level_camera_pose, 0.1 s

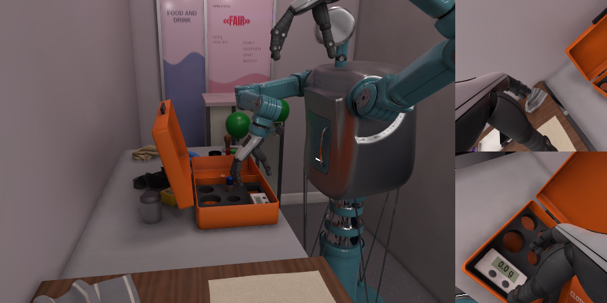R 83 412 986, 31 95 5, -94 31 -14, 80, tips 15 -1 125, 21 94 125, 4 94 126. L 153 24 700, 0 100 0, 99 0 15, 96, tips 15 12 123, 21 -106 124, 4 -106 125. Base. Camera 1340, 0 31 95, 100 0 0
R521603496531595505406531486080t500500500i500500500m500500500 L538506425500600500599500515096t500500500i500500500m500500500 B500500500

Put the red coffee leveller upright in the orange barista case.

R519598504529596504405529486086t500497500i500503500m500503500
